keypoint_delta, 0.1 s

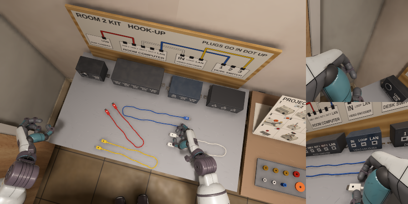R 128 1150 138, -66 72 21, 31 1 95, 16, tips 24 33 133, 25 84 135, 8 54 93. L -476 881 159, 34 69 64, 89 0 -47, 14, tips 24 -34 134, 26 -82 136, 9 -55 93. Base. Camera 1160, 0 96 28, 100 0 0

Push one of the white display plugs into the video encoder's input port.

R498507501501499499501499499t500501499i500500499m500500500 L500500500496500502504500498t500500499i500500500m500500500 B500500500
